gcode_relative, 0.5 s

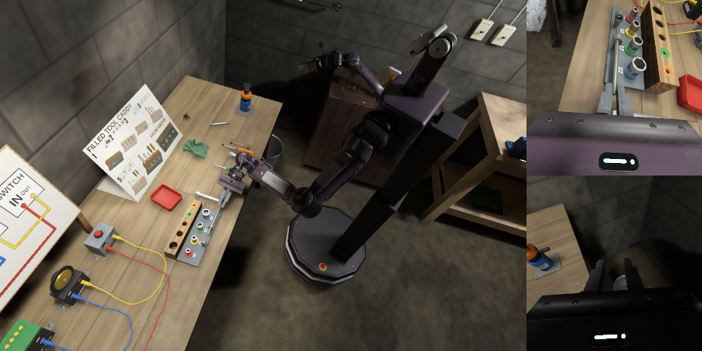R 643 -280 220, 83 3 -56, 3 -100 -1, 30. L 412 572 43, -16 77 -62, 88 39 26, 7. Base. Camera -28 1031 1100, 31 -52 -79, -76 -64 13

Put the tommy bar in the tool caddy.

T1 G91 G1 X0.0 Y0.3 Z0.1
T2 G91 G1 X-16.4 Y38.9 Z-0.1 A0.0 B0.0 C0.0 S0.0
